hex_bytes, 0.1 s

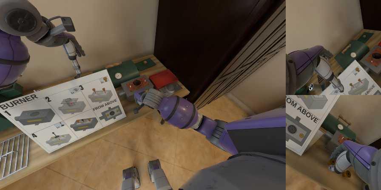R -18 533 295, 0 100 0, -46 0 89, 17, tips 15 30 124, 24 63 126, 6 63 125, -10 42 56. L -248 247 325, 0 100 0, 25 0 -97, 96, tips 15 12 123, 21 -106 124, 4 -106 125, -13 -107 122. Base. Head -14 56. Camera 580, 0 83 56, 100 0 0

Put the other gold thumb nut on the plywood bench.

7FF7F3831800800800F8F800800800800800800800800800800800800800800800800800800000800800800800800800800800800800800800800800800800800
